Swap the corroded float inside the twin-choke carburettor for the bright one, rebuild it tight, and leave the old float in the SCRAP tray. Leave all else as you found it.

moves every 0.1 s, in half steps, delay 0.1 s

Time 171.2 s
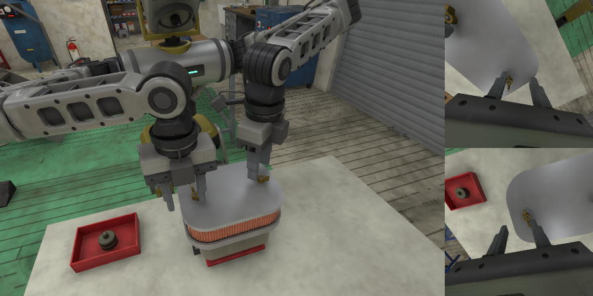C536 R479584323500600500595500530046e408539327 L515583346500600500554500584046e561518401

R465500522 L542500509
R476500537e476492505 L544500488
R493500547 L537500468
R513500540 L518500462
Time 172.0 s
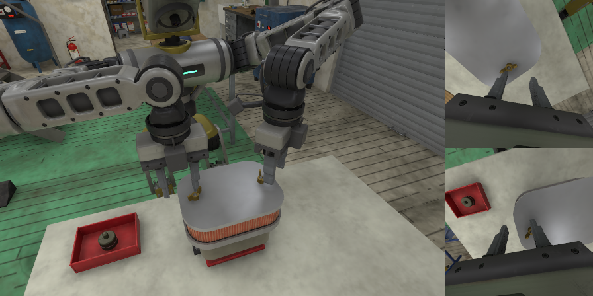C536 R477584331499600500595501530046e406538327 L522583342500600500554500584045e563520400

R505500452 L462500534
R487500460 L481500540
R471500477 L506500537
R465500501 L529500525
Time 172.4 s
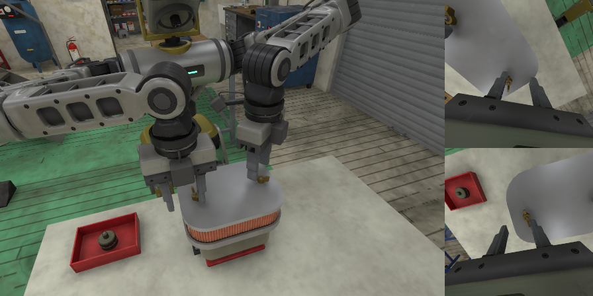C536 R479584323500600500595500530046e408539327 L515583346500600499554500584046e561518401

R464500524 L543500507
R477500538 L545500486
R496500546 L537500468
R514500538 L516502461
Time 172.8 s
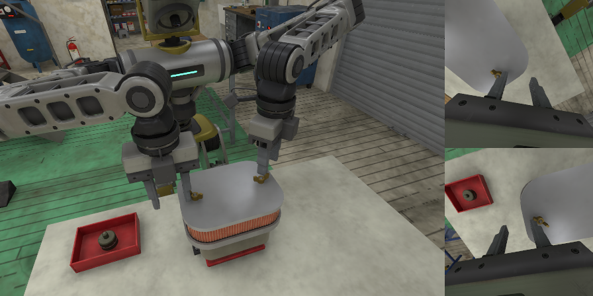C536 R472584326500600500596500530046e401539327 L522583348499600500554500584045e566519405

R530500521e529490497 L491502466
R537502500e534490497 L473500478
R535502478 L459500494
R523500460 L456502516
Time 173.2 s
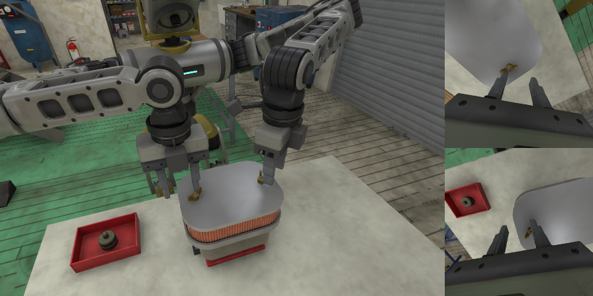C536 R477584331499600500595501530045e406538327 L522584342500600500554500584045e562520400

R505500452 L462500534e495484507
R498502469 L478502526
R504506500 L494504500502500501500
R515510521 L504510476
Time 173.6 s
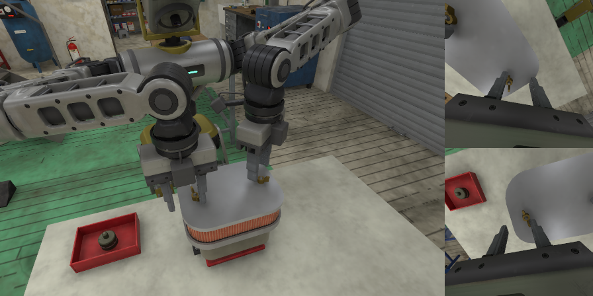C536 R480584324500600500595500530046e409538327 L515584346500600499554500584046e561518400

R518512529 L506512466
R514508523 L505508474
L503502488
R500500504
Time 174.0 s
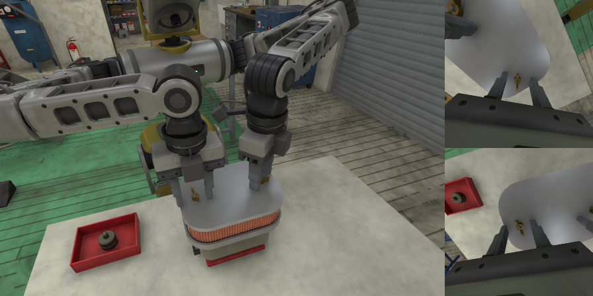C536 R483586329500600500595501530046e411539326 L516586340500600500553500584045e559520397

R499500502
hold
L500500500500500500460
L500500500500500500460
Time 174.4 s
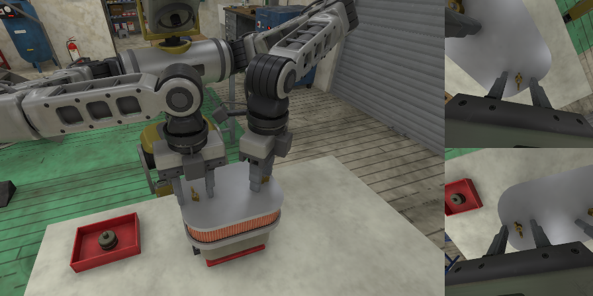C536 R483586329500600500595500530046e412539326 L516586340500600500554500584045e559520397

L500500500500500500472
hold
hold
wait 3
L500500500500512500500
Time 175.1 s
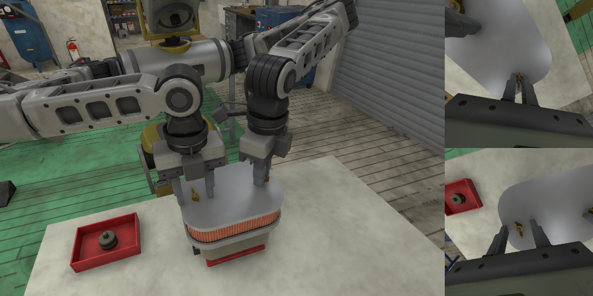C536 R483586329500600500595500530046e412539326 L516586340500600500554500584012e559520397

L500500500500534500500
L500500500500548500500
L500500500500554500500
L500500500500554500500
